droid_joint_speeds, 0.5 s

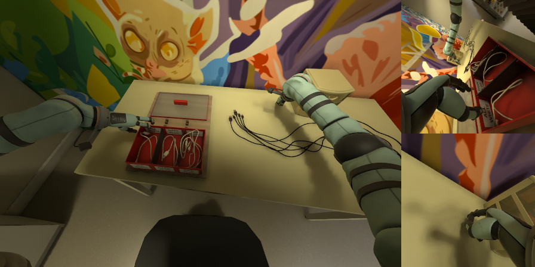R joints 65 44 -39 51 61 -81 76, 690 -375 14, -11 7 -99, 80 -58 -13, 0, tips 27 65 79, 24 92 102, 5 34 54. L joints 37 86 -32 124 106 -44 -29, 468 235 128, 33 -5 -94, -24 96 -13, 47, tips 17 -20 105, 18 -73 106, 3 -86 105. Torso joints 171. Base. Head 2 44. Camera 186 3 532, 55 2 -84, 3 -100 -1

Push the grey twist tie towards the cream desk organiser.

[0.05, 0.00, 0.03, -0.22, 0.10, 0.27, -0.63, 1.00, 0.000, 0.000, 0.000, 0.000, 0.001, -0.002, 0.000, 0.000, 0.000, 0.00, 0.00, 0.00, 0.00, 0.00, 0.00, 0.00, 0.42, 0.000, 0.000, 0.000, 0.000, 0.000, 0.000, 0.000, 0.000, 0.000, 0.000, 0.000, 0.000, 0.000, 0.00, 0.00]
